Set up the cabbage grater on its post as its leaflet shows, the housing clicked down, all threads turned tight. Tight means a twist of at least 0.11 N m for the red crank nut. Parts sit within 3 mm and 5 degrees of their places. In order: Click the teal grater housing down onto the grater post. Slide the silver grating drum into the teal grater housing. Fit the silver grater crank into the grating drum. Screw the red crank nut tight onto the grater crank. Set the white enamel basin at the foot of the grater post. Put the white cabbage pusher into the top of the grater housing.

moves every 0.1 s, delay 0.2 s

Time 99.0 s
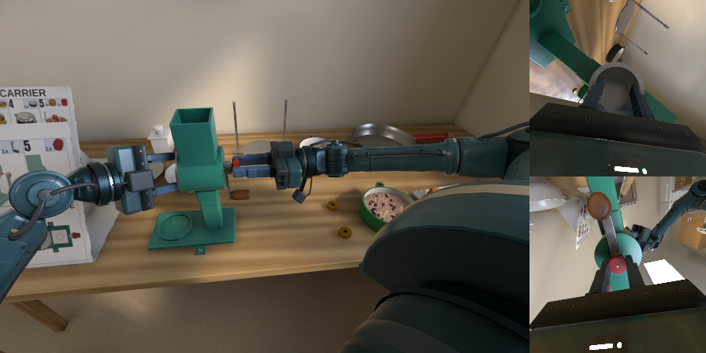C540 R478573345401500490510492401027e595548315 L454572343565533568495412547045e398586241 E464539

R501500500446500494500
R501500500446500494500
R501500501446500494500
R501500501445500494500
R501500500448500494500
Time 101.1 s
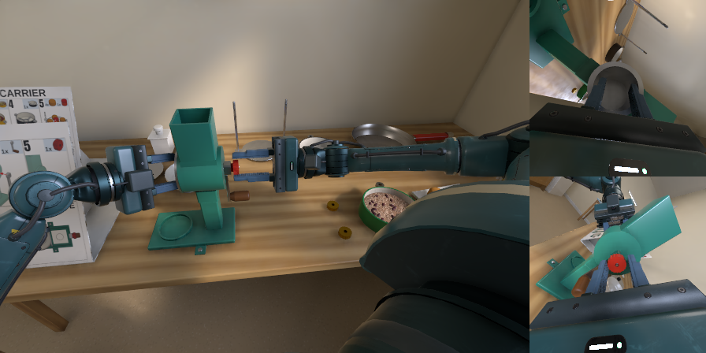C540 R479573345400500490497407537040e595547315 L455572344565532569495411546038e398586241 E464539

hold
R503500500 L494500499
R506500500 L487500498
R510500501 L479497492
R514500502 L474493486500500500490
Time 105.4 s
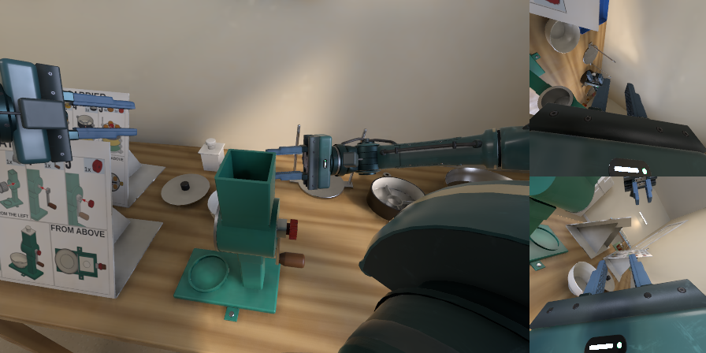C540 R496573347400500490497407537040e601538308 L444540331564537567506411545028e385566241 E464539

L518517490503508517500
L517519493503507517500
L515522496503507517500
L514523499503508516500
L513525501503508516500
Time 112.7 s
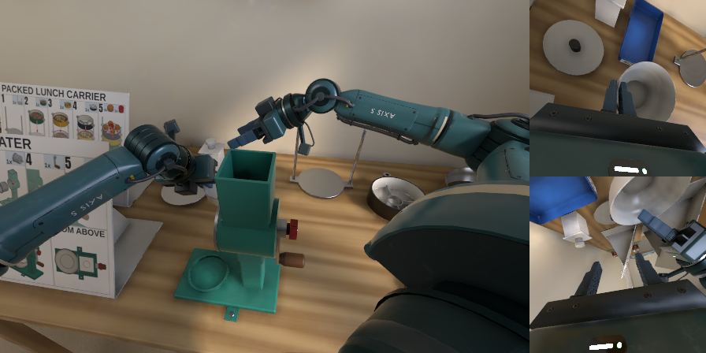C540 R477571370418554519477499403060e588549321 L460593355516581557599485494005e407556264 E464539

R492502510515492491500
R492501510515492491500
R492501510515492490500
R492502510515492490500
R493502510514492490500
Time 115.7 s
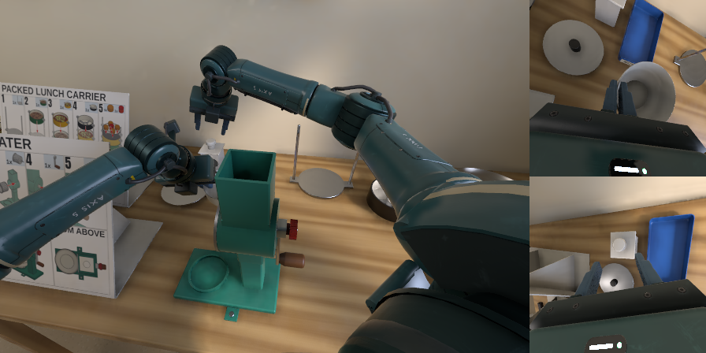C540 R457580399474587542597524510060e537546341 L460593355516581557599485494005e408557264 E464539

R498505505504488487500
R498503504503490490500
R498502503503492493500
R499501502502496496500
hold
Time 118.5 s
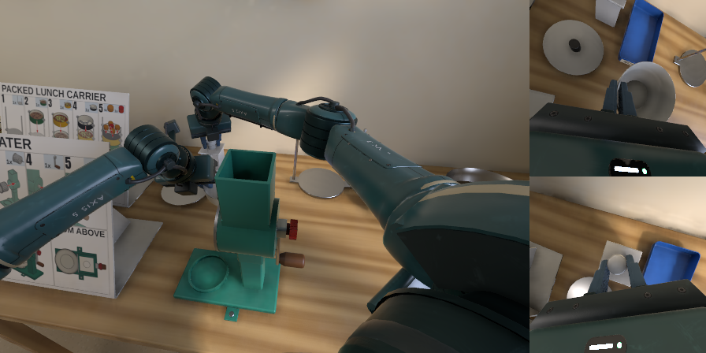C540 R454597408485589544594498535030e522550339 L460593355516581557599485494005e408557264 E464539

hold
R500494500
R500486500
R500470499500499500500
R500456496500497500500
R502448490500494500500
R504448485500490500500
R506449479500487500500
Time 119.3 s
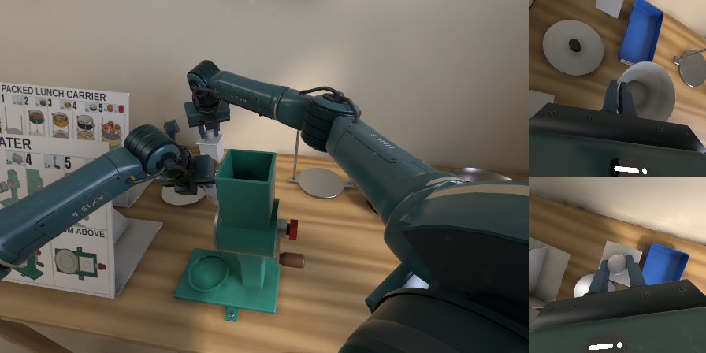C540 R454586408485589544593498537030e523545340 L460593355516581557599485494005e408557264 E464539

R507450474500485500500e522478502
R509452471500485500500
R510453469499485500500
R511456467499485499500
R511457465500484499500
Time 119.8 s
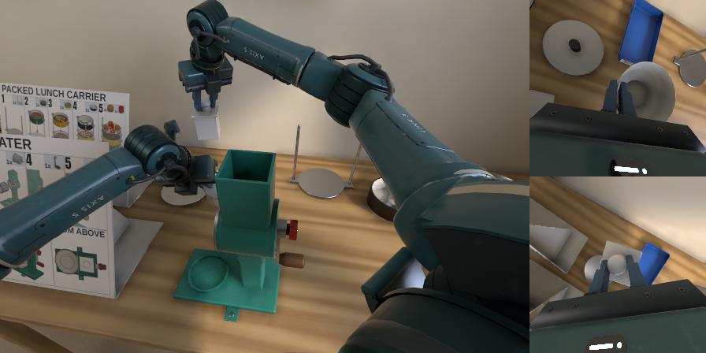C540 R456562398476589540584498555030e534534341 L460593355516581557599485494005e408557264 E464539

R512459463500484500500
R513460461499485500500
R514463460499485500500
R514464458500484499500
R515466456500484499500
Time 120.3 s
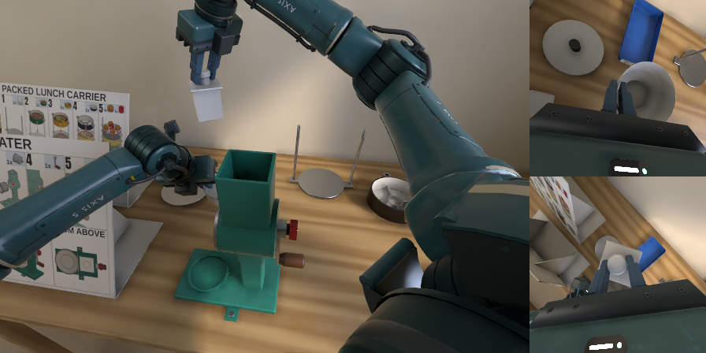C540 R463537377466589530563498577030e543526339 L460593355516581557599485494005e407557264 E464539

R515468455499484500500
R516471453499483500500e515483493
R516473452499482499500e519479490
R518476450499482499500e518481490
R518480449499481500500e514487492
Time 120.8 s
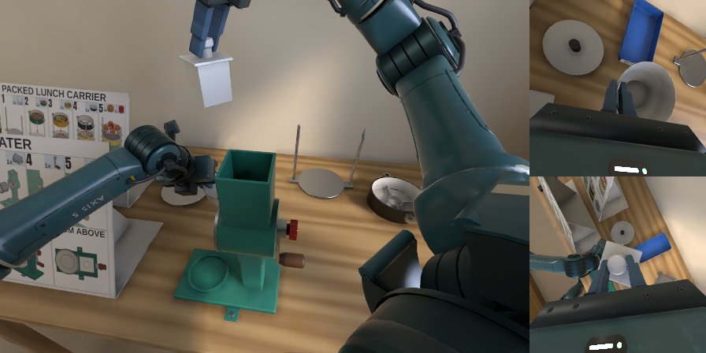C540 R469521356459589520541498591030e550519337 L460593355516581557599485494005e408557264 E464539

R518486449499480500500e515491493
R518491450499480499500e514493493
R517498453499480499500e513498495
R516505456499480500500
R514513461499480500500
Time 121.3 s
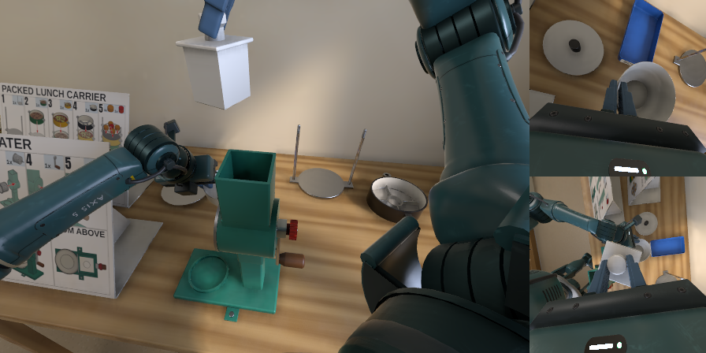C540 R479510327456590504504498600030e558512332 L460593355516581557599485494005e408557264 E464539

R513518466499480499500
R509519475499484499500
R506516483499488500500
R503509491
hold
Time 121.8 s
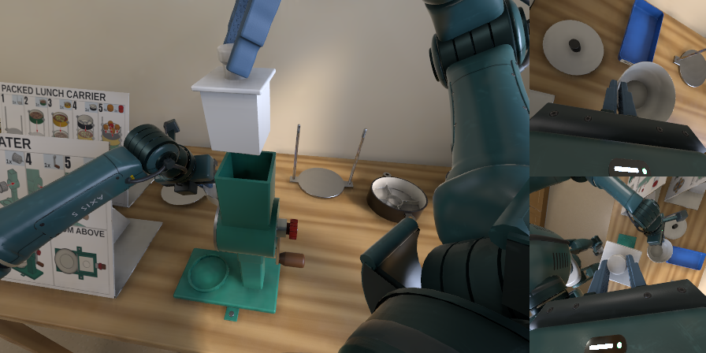C540 R486516308458590488470498595030e564516332 L460593355516581557599485494005e407557264 E464539

hold
hold
hold
R501503501500499501500
R502505502500499502500
R502507503
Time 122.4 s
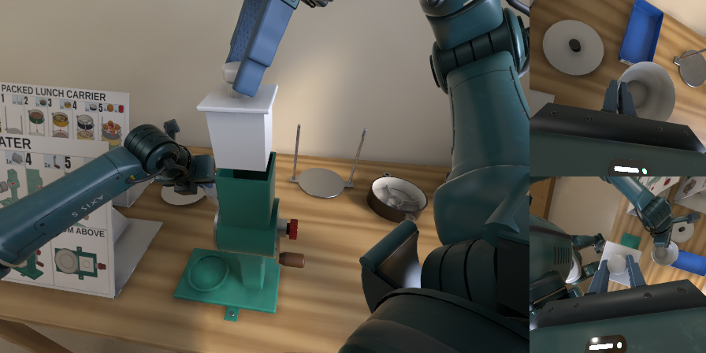C540 R487519306459590485465499594030e565518332 L460593355516581557599485494005e408557264 E464539

R502509502500500502500
R501510501
R500509500
R500507500
R500505500
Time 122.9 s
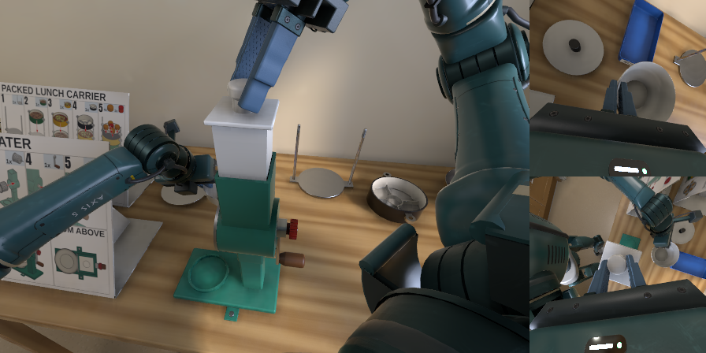C540 R488523307456588485464498593030e569522332 L460593355516581557599485494005e407557264 E464539

hold
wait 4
R500500499
hold
hold
hold
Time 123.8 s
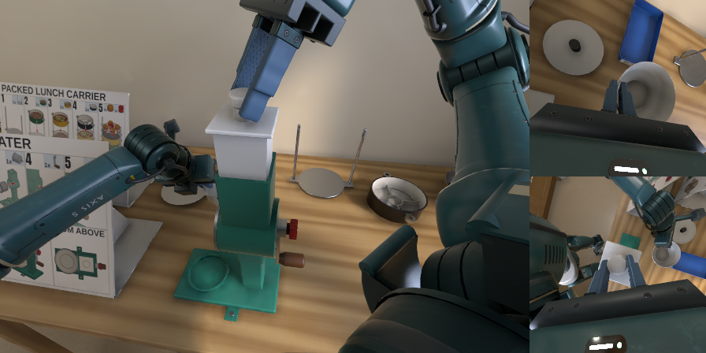C540 R488525307456589485464498593030e569523332 L460593355516581557599485494005e408557264 E464539

R500506500
R500513500
R500521500
R500525500e512509496
R500524500
R500520500
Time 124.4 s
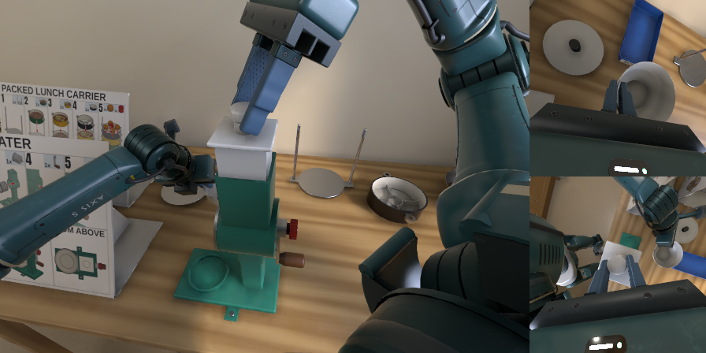C540 R488530307456589485464498593030e571525331 L460593355516581557599485494005e408557264 E464539

R500514500
R500508500
R500504500
hold
hold
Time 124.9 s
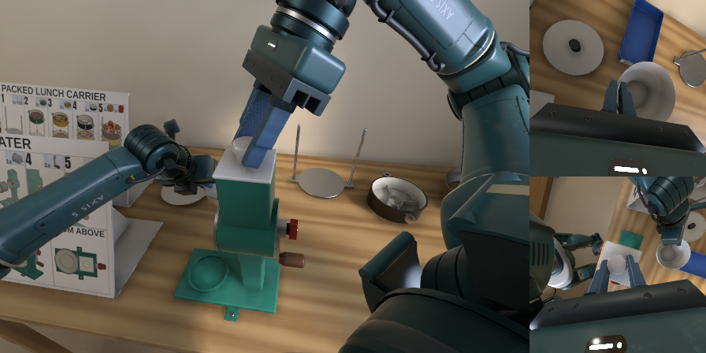C540 R488539307456588485464498593030e576529330 L460593355516581557599485494005e407557264 E464539

R500501499
R500500499500499500516
hold
R499500500500500500500
hold
R500500500
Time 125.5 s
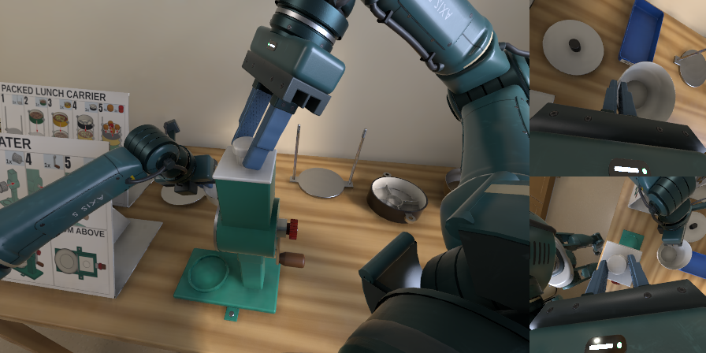C540 R488540307456588484463499593040e575529330 L460593355516581557599485494005e408557264 E464539

hold
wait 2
R501497501 L500489501500498500500
R503494501 L499475501500497500500
R505491501 L497460500500495500500
R506489502 L494450498500492500500
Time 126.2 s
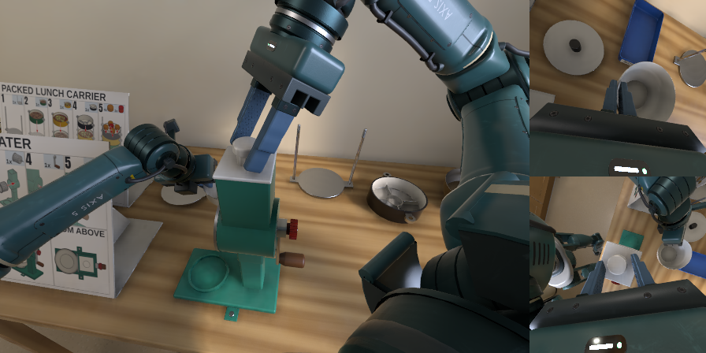C540 R488539307456589484464499593046e575529330 L460591355515581557599485495005e408556264 E464539

R506487502 L489447494500490500500
R507485503 L483448489500490500500
R508483503 L475454482500488500500
R508483503 L471463474500487499500e480485487
R507485502e502494498 L470480464500486499500
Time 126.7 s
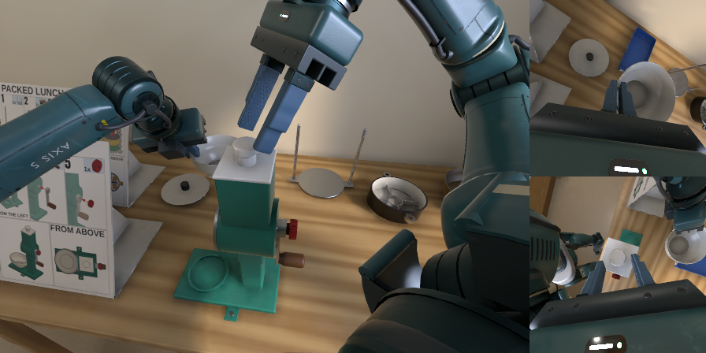C540 R491533308456588484464499593046e576528329 L455567353507581559599486509005e406542265 E464539

R505489502e503494498 L472497457500486500500
R503494501e501496499 L480515455500487500500
L490531457499491500500
L500539461499495500500
L507543464e487527485
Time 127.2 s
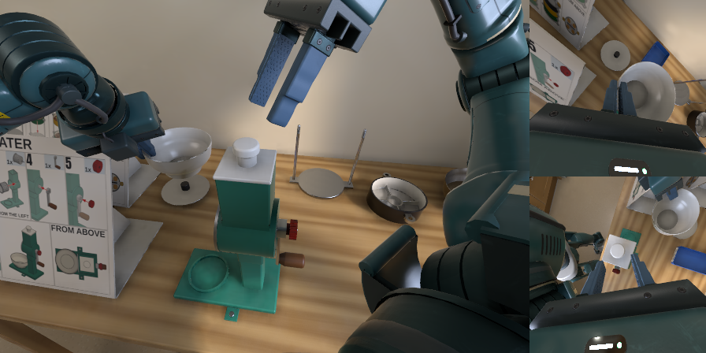C540 R494526309456588484464499593046e576526329 L441559334493580559593485532005e392540255 E464539

L512545468e493529489
L516546471e497528492
L519546474e502526496
L520544476e505526498
L518535481
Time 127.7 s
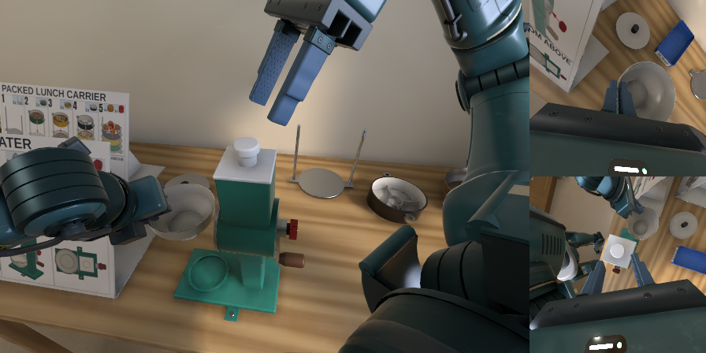C540 R494526309456588484464499593046e576526329 L445581316490581558592485537005e386553248 E464539

L514525486
L507513493
hold
L500500500
hold
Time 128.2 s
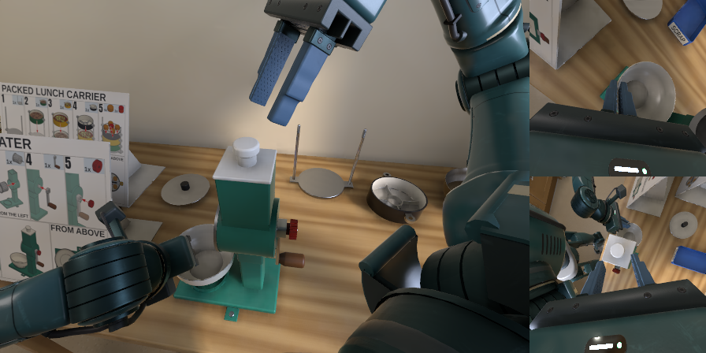C540 R494526309456588484464499593046e576526329 L452598307490581558592485536005e389562248 E464539

L500500500
L500503500501500499500
L499506501502500499500
L499508501502500499500
L500510501502500498500
L500510500
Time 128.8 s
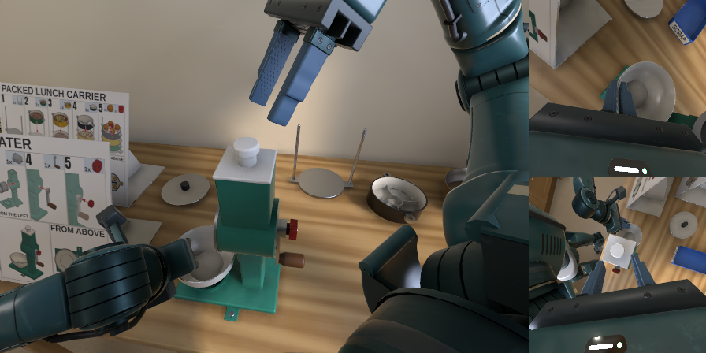C540 R494526309456588484464499593046e576526329 L452599307491580559592484536005e388563247 E464539

L500509500
L500507500
L500506500
L500505500
L500504500
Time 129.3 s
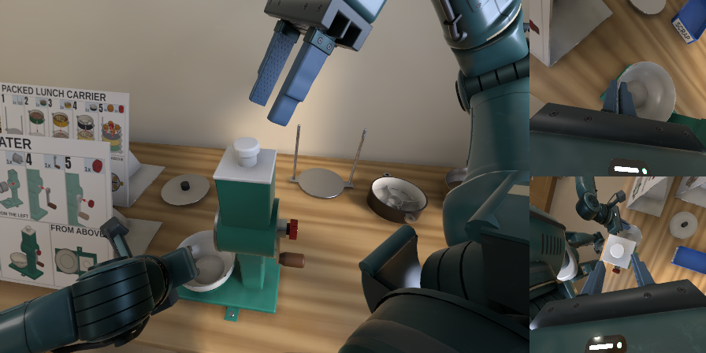C540 R494526309456588484464499593046e576526329 L452604307492579560592482536005e388566245 E464539

hold
R500500500
L500502500
hold
hold
L500501500
L500500500500500500521
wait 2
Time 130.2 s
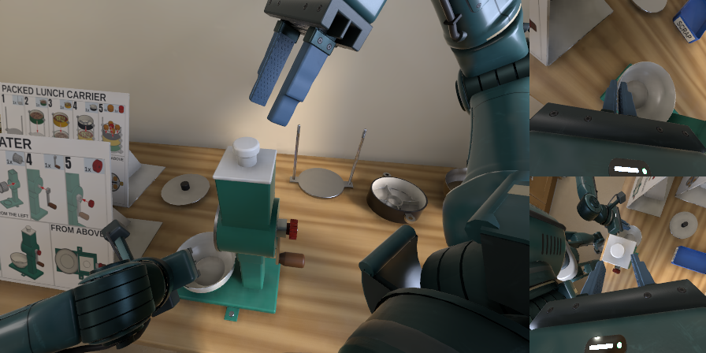C540 R494526309456588484464499593046e576526329 L452605308492579560592482536005e388567244 E464539

hold
hold
hold
R500495500500500500540 L501495497
R500490500500500500540 L501489492500500500540
R500483500500500500539 L502481486501500500540
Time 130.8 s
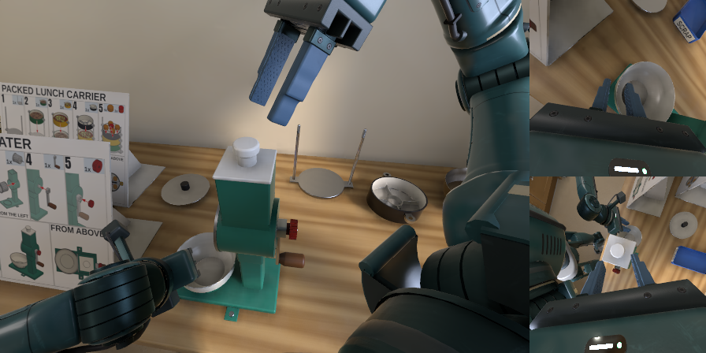C540 R494526309456588484464499593046e576525329 L452605307492579560591482536026e388567244 E464539

R500479500 L502475481501500500540
R500477500 L503469477500500500540
R500478500 L503467475499500500540
R500481500 L503472479500500500536
R500486499 L502480485
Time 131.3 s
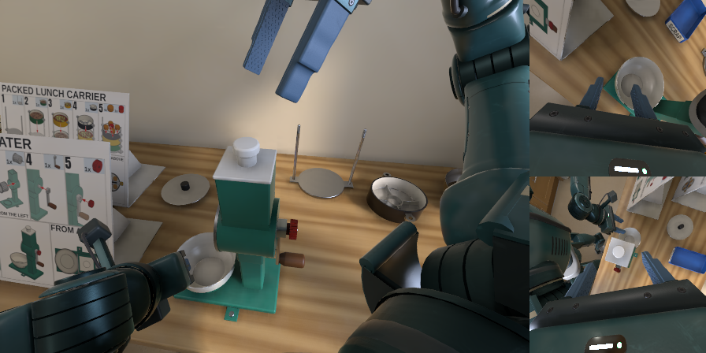C540 R494517309456588484464499593086e572521330 L453595299492579561591481536054e386562245 E464539

R500493500 L501490492e501489503
Le499493501
hold
L500500500
hold
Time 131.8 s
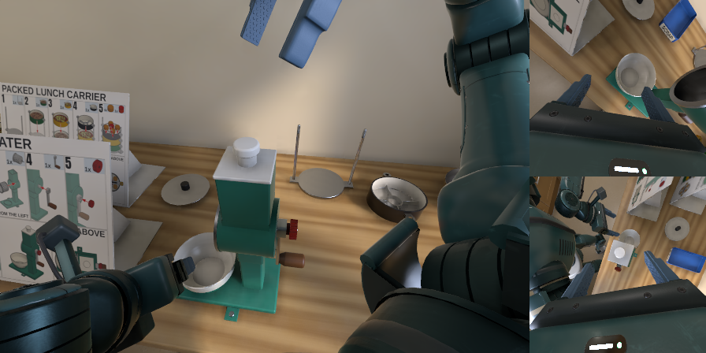C540 R494511309456589484464499593089e569518331 L454585292492579561591481536090e386556246 E464539

hold
hold
hold
hold
hold
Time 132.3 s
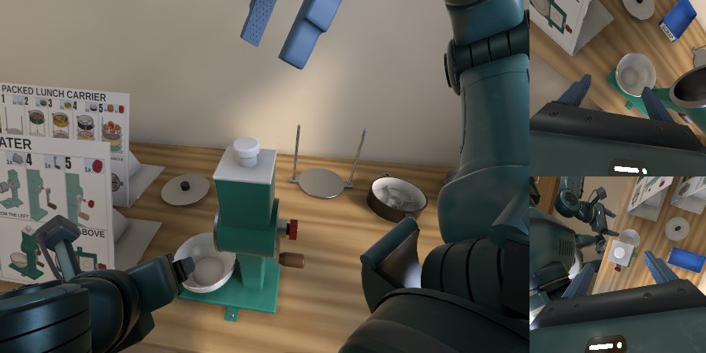C540 R494512309456588484464499593089e569518330 L454585292492579561591481536090e386556246 E464539

hold
hold
hold
hold
hold
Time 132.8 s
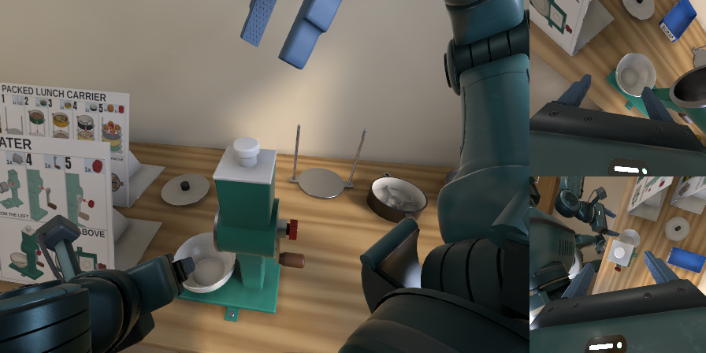C540 R494512309456588484464499593089e569518330 L454585292492579561591481536090e386556246 E464539

done
